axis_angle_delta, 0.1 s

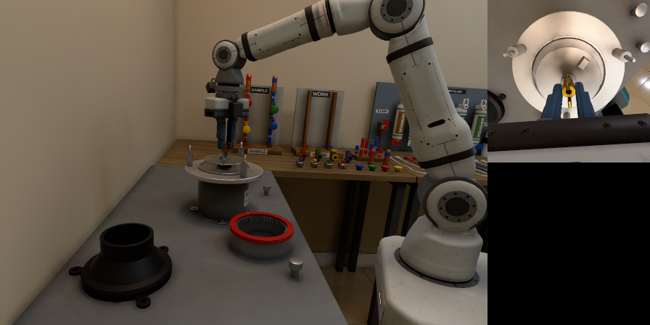R 588 -14 1010, 0 0 -100, -49 -87 0, 18. Camera 268 748 1175, 32 -91 -25, -94 -34 6

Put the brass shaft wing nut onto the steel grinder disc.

position: 0.0 0.0 -0.8; rotation: -0.84 -0.08 0.54 0.1; gripper: 0.0
